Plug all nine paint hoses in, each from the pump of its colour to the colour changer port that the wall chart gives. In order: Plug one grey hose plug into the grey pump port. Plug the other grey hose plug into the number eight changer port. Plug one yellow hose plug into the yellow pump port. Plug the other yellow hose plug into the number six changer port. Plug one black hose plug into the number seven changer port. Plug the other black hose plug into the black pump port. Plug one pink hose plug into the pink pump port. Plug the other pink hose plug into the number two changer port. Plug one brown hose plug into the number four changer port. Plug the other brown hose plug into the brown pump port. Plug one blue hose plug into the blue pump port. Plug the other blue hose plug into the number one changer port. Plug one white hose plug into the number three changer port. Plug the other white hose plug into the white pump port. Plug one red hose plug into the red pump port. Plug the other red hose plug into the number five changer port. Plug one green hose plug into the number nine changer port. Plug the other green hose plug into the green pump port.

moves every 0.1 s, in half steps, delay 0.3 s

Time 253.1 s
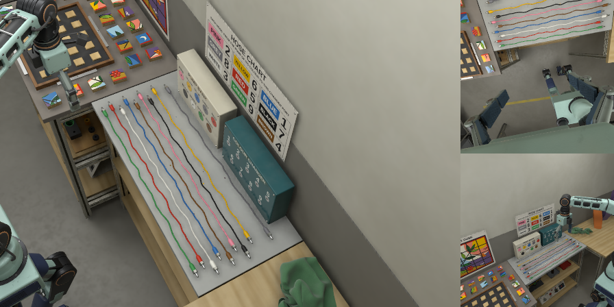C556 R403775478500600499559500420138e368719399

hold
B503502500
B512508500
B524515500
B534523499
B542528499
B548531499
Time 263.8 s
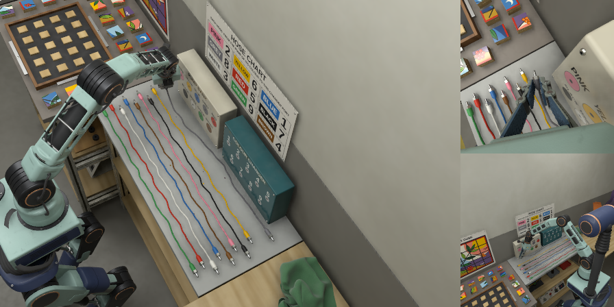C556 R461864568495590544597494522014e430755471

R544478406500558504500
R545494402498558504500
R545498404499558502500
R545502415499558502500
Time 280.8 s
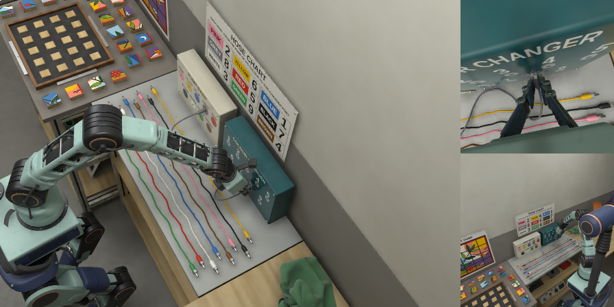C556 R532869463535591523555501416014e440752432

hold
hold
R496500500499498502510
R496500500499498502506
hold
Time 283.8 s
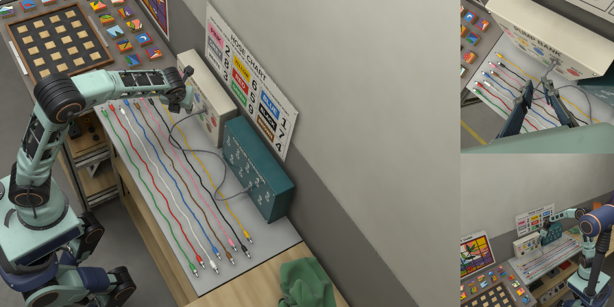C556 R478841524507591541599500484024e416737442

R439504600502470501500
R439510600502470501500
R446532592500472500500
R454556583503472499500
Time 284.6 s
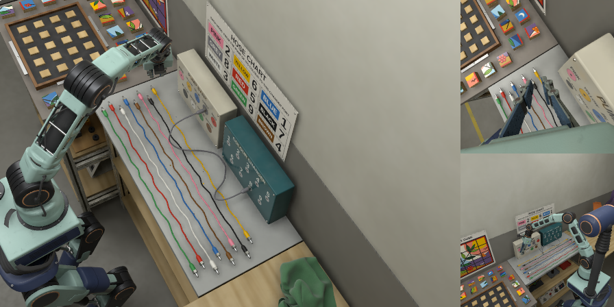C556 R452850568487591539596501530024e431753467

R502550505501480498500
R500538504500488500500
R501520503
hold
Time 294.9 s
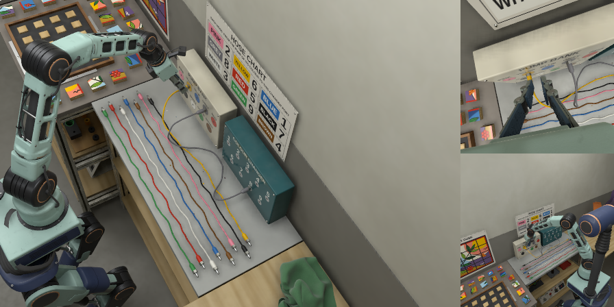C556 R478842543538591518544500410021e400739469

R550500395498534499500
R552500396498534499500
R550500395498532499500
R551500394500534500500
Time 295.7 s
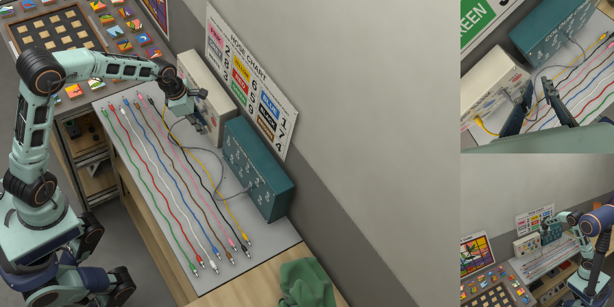C556 R498841501542591500500500400024e402736460

R550500395500534500500
R550500395498532499500
R550500395498532499500
R550500397500532500500
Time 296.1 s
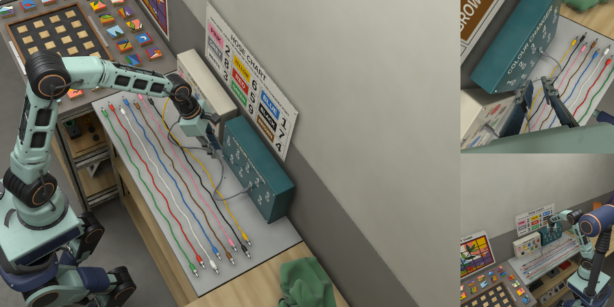C556 R509841478541591490475500403024e407737459

R550504397500532500500
R550512397498534499500
R547536409498534499500
R543558423499532497500
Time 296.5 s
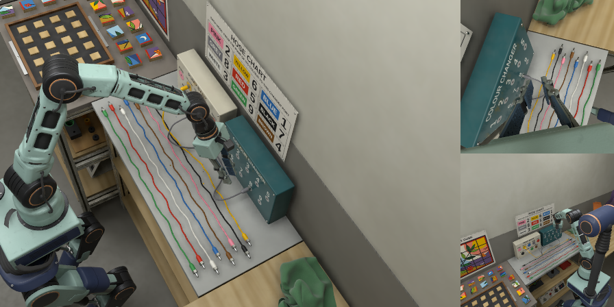C556 R521841453536591479450500413024e418742458

R532576449499532497500
R521580472501532498500
R514576488501532498500
R509564493498530499500
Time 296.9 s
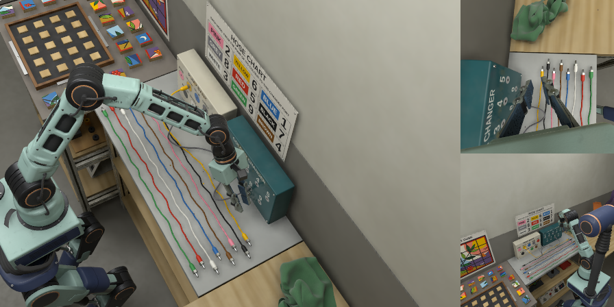C556 R531850434529591471430500429024e432751461

R506550500498522499500
R504538500501514498500
R503520499
hold
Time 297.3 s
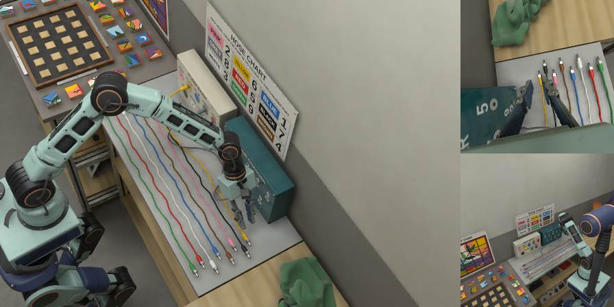C556 R533864431523591465417500445024e440760466

hold
hold
hold
hold
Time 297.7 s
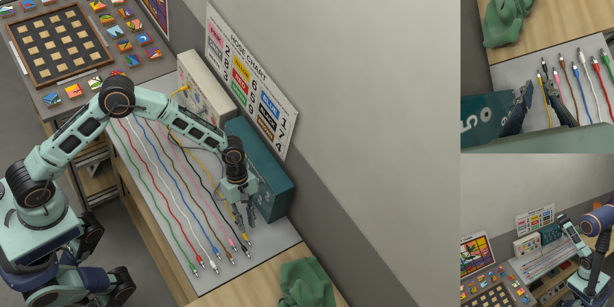C556 R534869431521591464413500450024e443764467

hold
R501514492
R504530486499498502500
R503540488
R502536494500498500500
R499528497500498500500
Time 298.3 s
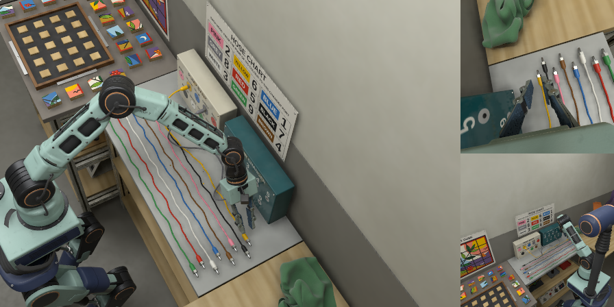C556 R534872430521591464414500450024e444765467

R501522498
R502512501
R504508502
R502512501
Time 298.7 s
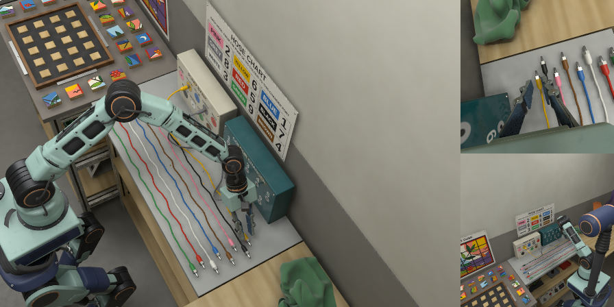C556 R534878429521591464414499449024e446768467

R500516500
R500512500
hold
hold
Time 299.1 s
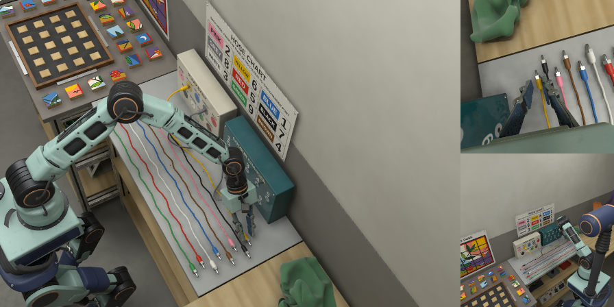C556 R535881429521591464414499449024e447770467

R500502500500500500490
R500502500500500500490
R500502500500500500490
R500502500500500500483
hold
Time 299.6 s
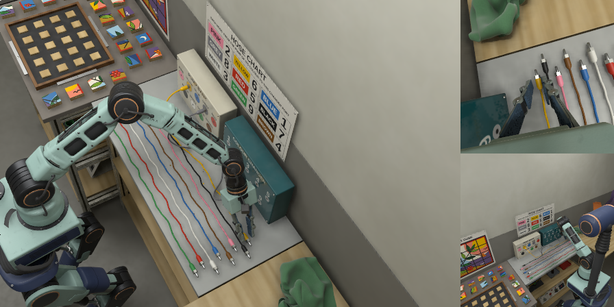C556 R535882429521591464414499449023e448770467

hold
hold
hold
hold
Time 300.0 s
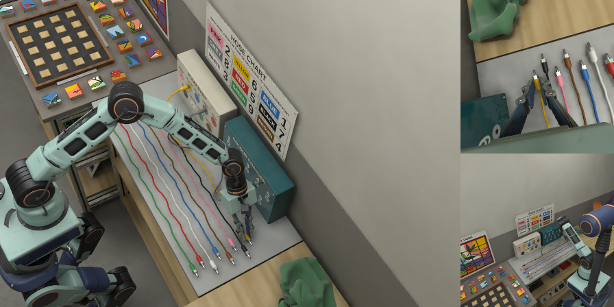C556 R535882429521591464414500449015e448770467

hold
R495482507499494502500
R487460516499484502500
R478436526500468500500
R473426534500452500500
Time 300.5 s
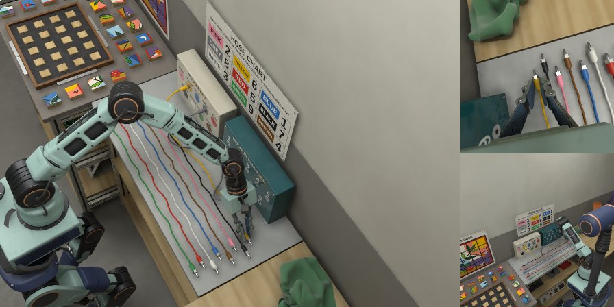C556 R535882429521591464414499448014e447770467

R466424551500444500500
R457432567500444500500
R452450584499444502500
R452470593501444503500
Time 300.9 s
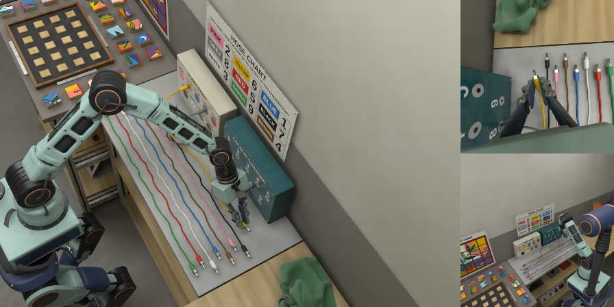C556 R530868436531591471432499427014e438758465

R452488599501444503500
R451496601501442503500
R454502600502442501500
R458506595502442501500
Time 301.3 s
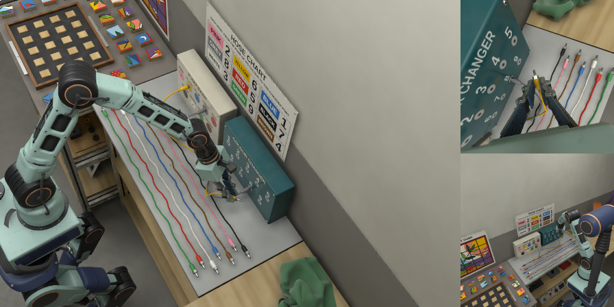C556 R520858454540591486469499405014e422744458

R465514587502444501500
R475526574501444503500
R496538550501446503500
R514544528502450501500
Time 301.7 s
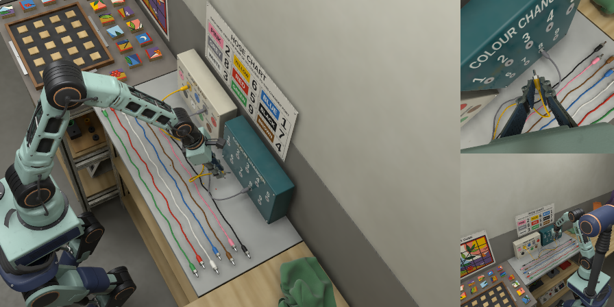C556 R510859475542591504512499401014e416739453

R522540514503468499500
R520528509503486499500
R510514506
hold
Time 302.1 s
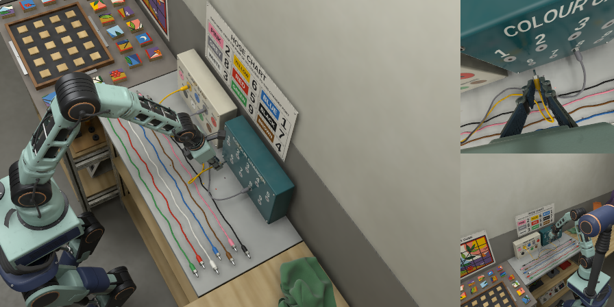C556 R510867485536591519548499412014e424742447

R500500500500500500500
hold
hold
hold
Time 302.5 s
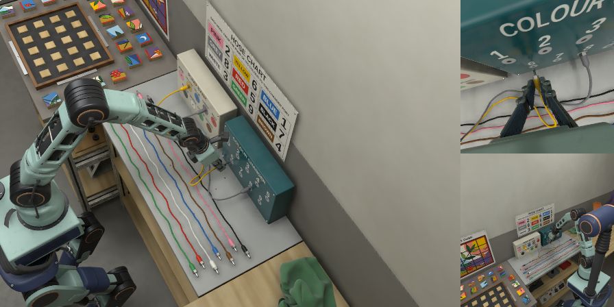C556 R512870486536591521551500414014e429745445

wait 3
R504500500
R510500502
R511500505
R508500506500502500500
R508500506
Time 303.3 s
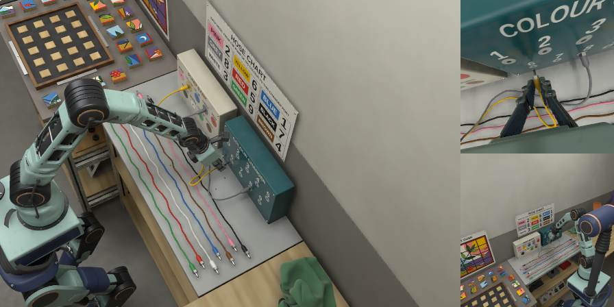C556 R512870486536591521551500414014e430745445

R510500506
R510500506
R513500505
hold
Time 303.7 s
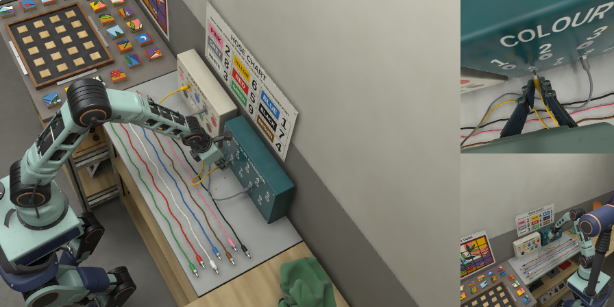C556 R514870487536591521550500413014e431746446

hold
hold
hold
R509500504501500498500
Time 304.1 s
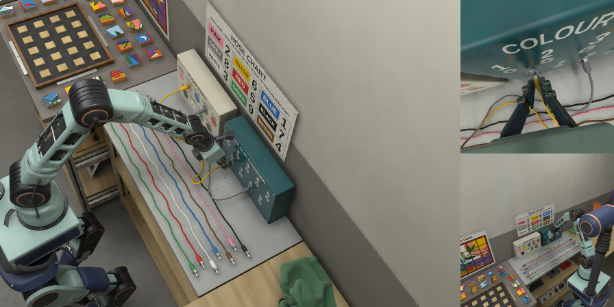C556 R515870488535591521550500414014e432747446

R516498509503500497500
R521498511504500495500
R527496513
hold
R521498511
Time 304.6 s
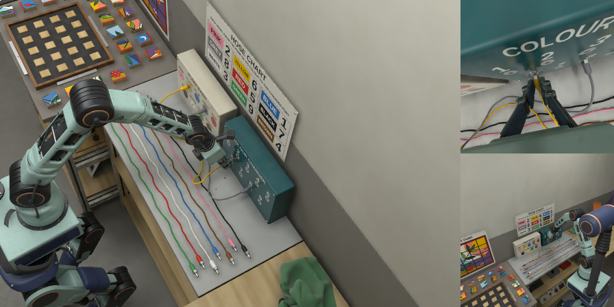C556 R516870488535591521550501414014e432747446

hold
hold
R507498503502500496500
R499500497498500499500
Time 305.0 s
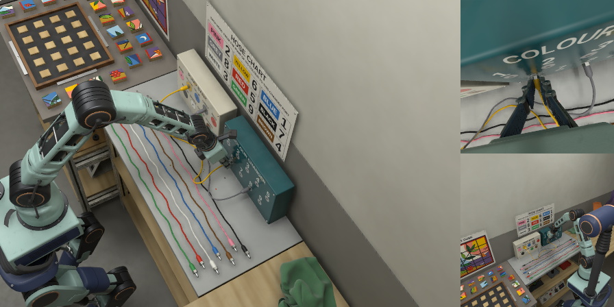C556 R517870489535591521550501414014e433748446

R497500497
hold
hold
R497500497500502500510
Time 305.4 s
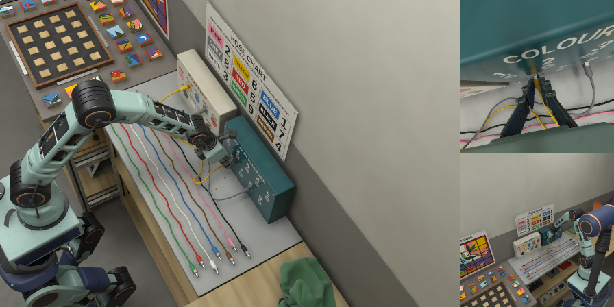C556 R517870489535591521551500414014e433747446

R497500497500502500506
hold
hold
hold
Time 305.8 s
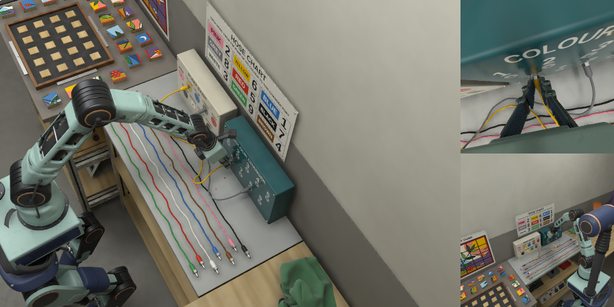C556 R517870489536591521550500414016e433747447

hold
R493482497
R485462489
R483444473500510500500
R486440455500524500500
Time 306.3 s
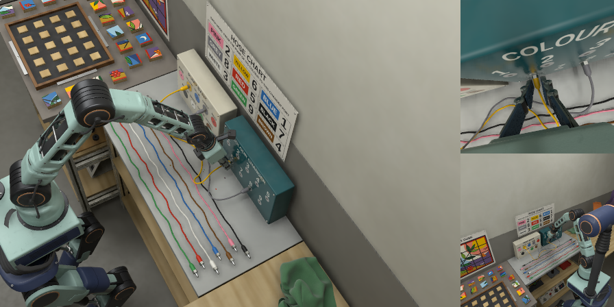C556 R517870488536591521550500413021e432747447

R496448433500538500500
R509462412499548502500
R521482403499552502500
R530494398500554500503
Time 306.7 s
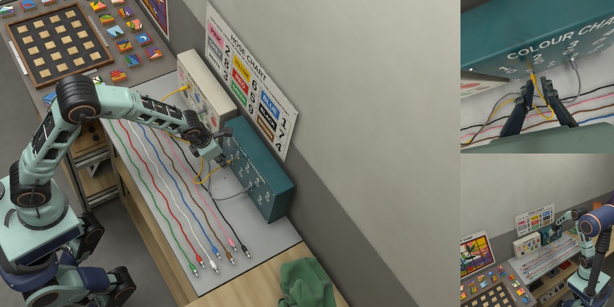C556 R514859483538591518543500409021e423741445

R531500396498554499500
R530500398498554499500
R531500400498554499500
R533502397498554499500
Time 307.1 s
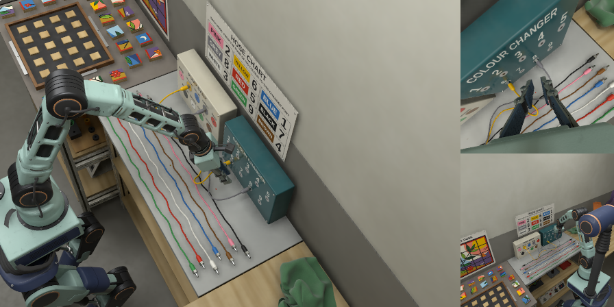C556 R518854460541591501501501400024e419739447

R531508400498552499500
R529516410498552499500
R527528425498552499500
R527540442498552499500
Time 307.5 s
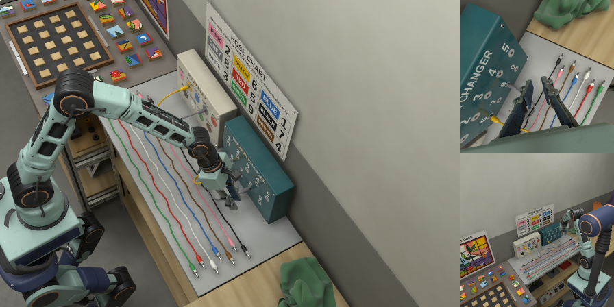C556 R525854438538591484462500408024e425743450

R521546461498552499500
R516548477500550500500
R511538489498536499500
R508530492498522499500
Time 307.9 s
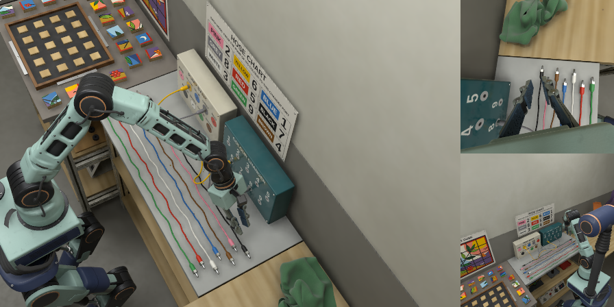C556 R530861423529591470429499429024e437754457

R503516499
R501506498501502498500
hold
R500500500500500500500
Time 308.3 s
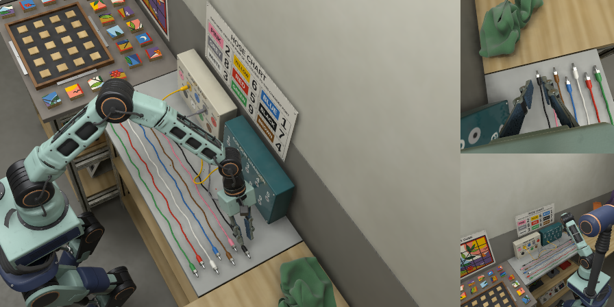C556 R533868420521591464415499448024e443761461

hold
hold
hold
hold
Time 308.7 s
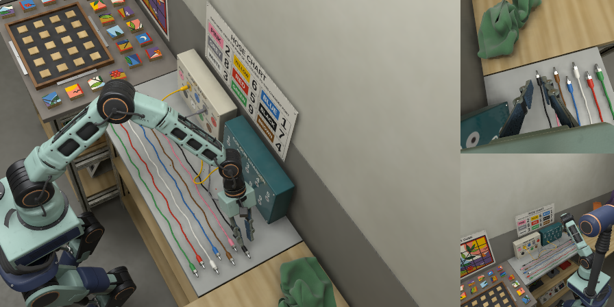C556 R533869420521591464414499449024e444762461

hold
R502520496
R505540493
R506550492
R505544493
R501536498
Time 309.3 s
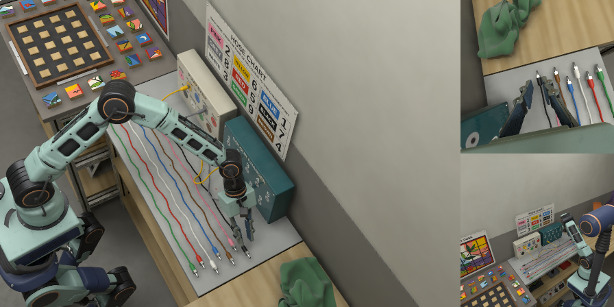C556 R533870420521591464414499449024e444762461

R500526500
R498514499
hold
R500502500500502500500
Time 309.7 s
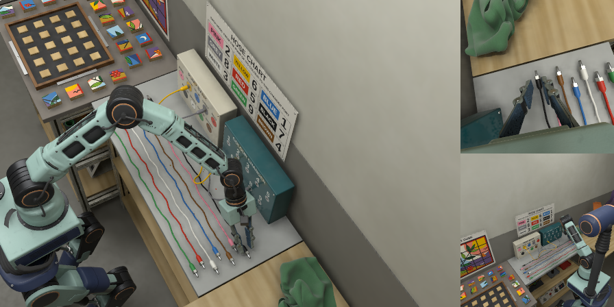C556 R534880419521591464414499449024e448767461

hold
hold
R500502500500500500490
R500502500500500500490
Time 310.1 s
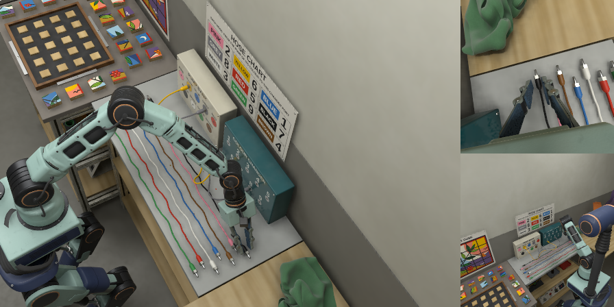C556 R534882419521591464414500449024e449768461

R500502500500500500490
R500502500500500500492
R500502500500500500492
R500502500500500500492
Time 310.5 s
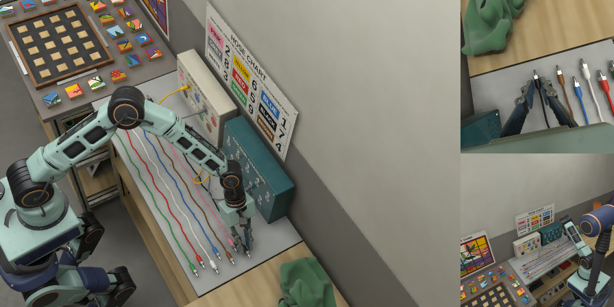C556 R534882419521591463414499449015e449768462

hold
hold
R495484507500492500500
R488462514500484500500
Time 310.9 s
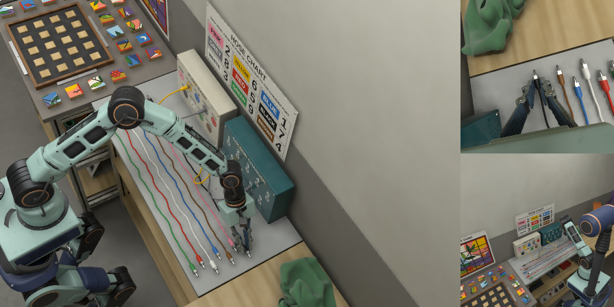C556 R534882419521591463414500449015e449768462

R481440525500468500500
R476432531501454503500
R470426546502444501500
R466428561500442500500
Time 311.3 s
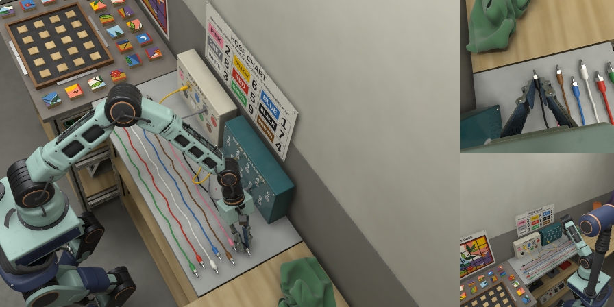C556 R532876421524591465419500442014e443761460

R465446579500444500500
R468466593501444503500
R470484598501442503500
R471494601500442500500
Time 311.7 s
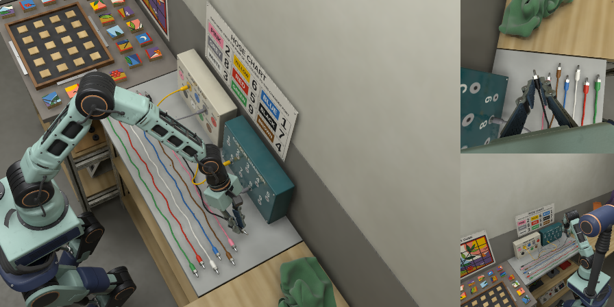C556 R526863430535591477445500417014e431748454

R471502601500442500500
R473508595501442503500
R483518582501442503500
R494528567502444501500
